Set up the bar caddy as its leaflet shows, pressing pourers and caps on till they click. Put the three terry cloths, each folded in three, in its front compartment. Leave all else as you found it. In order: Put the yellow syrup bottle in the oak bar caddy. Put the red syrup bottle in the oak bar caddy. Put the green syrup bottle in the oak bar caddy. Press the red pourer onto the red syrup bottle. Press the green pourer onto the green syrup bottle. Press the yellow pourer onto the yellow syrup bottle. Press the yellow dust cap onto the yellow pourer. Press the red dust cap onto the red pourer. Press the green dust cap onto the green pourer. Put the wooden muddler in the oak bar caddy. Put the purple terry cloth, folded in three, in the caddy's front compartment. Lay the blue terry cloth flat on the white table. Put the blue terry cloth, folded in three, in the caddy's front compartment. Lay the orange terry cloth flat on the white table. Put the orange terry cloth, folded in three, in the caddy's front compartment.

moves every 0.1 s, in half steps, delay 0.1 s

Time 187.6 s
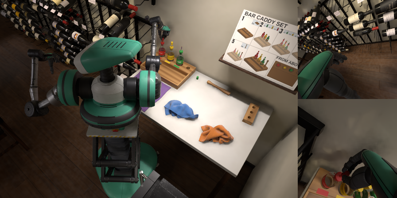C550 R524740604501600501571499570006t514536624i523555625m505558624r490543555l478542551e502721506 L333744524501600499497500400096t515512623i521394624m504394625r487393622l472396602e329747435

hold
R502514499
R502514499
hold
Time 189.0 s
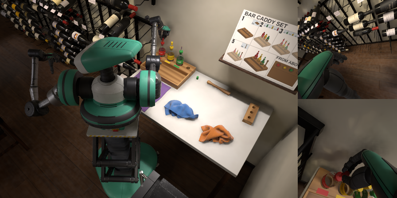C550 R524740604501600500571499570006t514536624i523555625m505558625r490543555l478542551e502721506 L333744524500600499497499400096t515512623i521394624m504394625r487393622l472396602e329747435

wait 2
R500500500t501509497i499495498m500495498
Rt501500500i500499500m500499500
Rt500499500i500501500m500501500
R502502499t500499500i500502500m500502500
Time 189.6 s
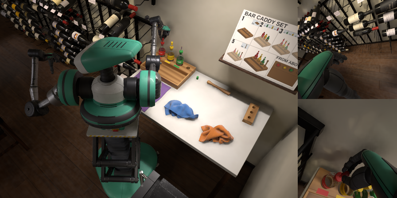C550 R524740604501600500571499570009t514534624i523555625m505559625r490543555l478542551e502720506 L333744524500600499497499400096t515512623i521394624m504394625r487393622l472396602e329747435

Rt500499500i500502500m500503500
Rt500498500i500503500m500503500
Rt501491500i500511500m500509500r500499504l500499503
R499498498m501507500
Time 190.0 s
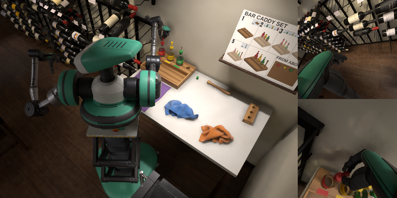C550 R524740604501600500571499570014t514532624i523558625m505562625r490543556l478542551e502721506 L333744524500600499497499400096t515512623i521394624m504394625r487393622l472396602e329747435

R499482498t501495500i501508500m501504500r500498507l501498506
R496466497r500499504l500499503
R495456494r500500502l500500503
R492458484r500500502l500500502
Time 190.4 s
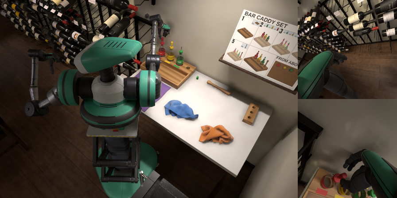C550 R524736604501600500571499570028t515525624i524568625m506568625r490541562l478540556e502719507 L333744524500600499497499400096t515512623i521394624m504394625r487393622l472396602e329747435

R481470458
R474484437r500500502
R480494449r500500502l501500501e498548488
Re504514495
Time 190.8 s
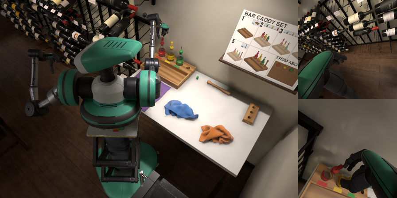C550 R520730595501600501571499570028t515525624i524568625m506568625r490541564l478540558e500726505 L333744524500600499497499400096t515512623i521394624m504394625r487393622l472396602e329747435

hold
Rl500499501
hold
hold
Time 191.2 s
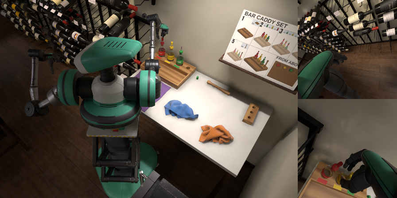C550 R519730594501600500571499570028t515525624i524568625m506568625r490541566l479539559e500727504 L333744524500600499497499400096t515512623i521394624m504394625r487393622l472396602e329747435

Re514498502
R500498500e536496499
R502498499e551494498
Re557488497
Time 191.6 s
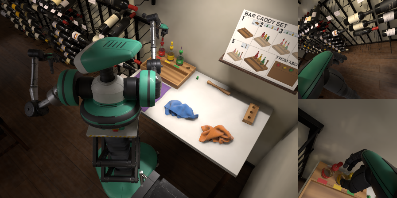C550 R519730594501600500571499570028t515525624i524568625m506568625r490541566l478539560e507727504 L333744524500600499497499400096t515512623i521394624m504394625r487393622l472396602e329747435

Re557484497
R502498499e555478496
R502498499499502503500e551474494
R502498499e548470493
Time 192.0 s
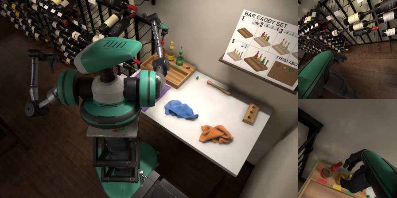C550 R519730594501600500571499570028t515525624i524568625m506568625r490541566l478539560e515724504 L333744524501600499497499400096t515512623i521394624m504394625r487393622l472396602e329747435

Re546468492
R502498499e543464491
R502496499e538460491
Re534458491
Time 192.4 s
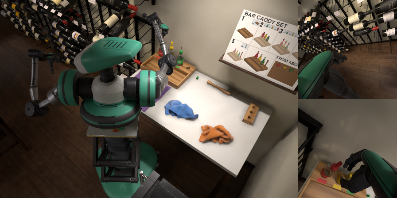C550 R519730594501600500571499570028t515525624i524568625m506568625r490541566l478539560e525717502 L333744524500600499497499400096t515512623i521394624m504394625r487393622l472396602e329747435

Re531456491
Re527454491
R502496499500500500500e522454491
R502496499e516464492
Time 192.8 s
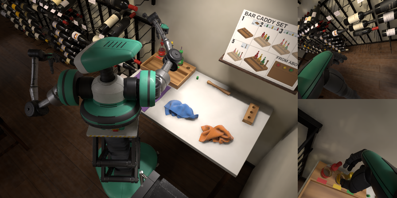C550 R519730594501600500571500570028t515525624i524568625m506568625r490541566l478539560e531708501 L333744524500600499497499400096t515512623i521394624m504394625r487393622l472396602e329747435

hold
hold
hold
R512500480t500499500i500501500m500501500
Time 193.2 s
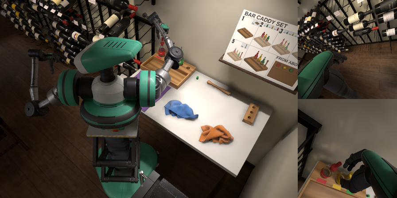C550 R519730594501600500571500570028t515525624i524568625m506568625r490541566l478539560e533703500 L333744524500600499497499400096t515512623i521394624m504394625r487393622l472396602e329747435

R525500462
R535500450500498500500
R537502445
R539504441501496502500
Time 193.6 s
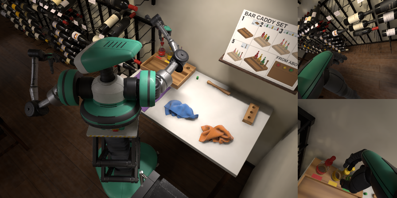C550 R525730586501600500571499571030t515524624i524569625m506569625r490541566l478539560e541705495 L333744524500600499497499400096t515512623i521394624m504394625r487393622l472396602e329747435

R543506439
R546506436498496501500
R547506435498496501500e554500438
R549508434498496501500
